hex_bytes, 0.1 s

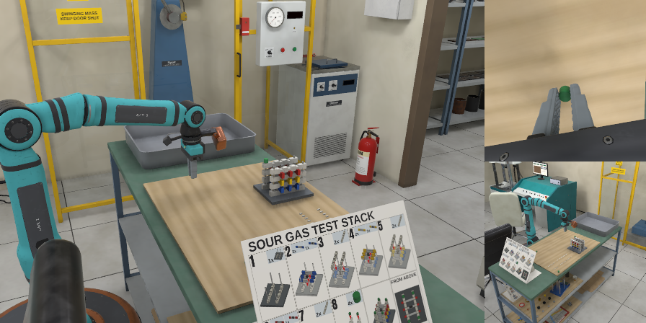R -174 676 1475, 0 100 1, -42 -1 91, 15. Base. Camera 758, 0 39 92, 100 -1 0

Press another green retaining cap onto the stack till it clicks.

71E75C785800800800FF0800800800
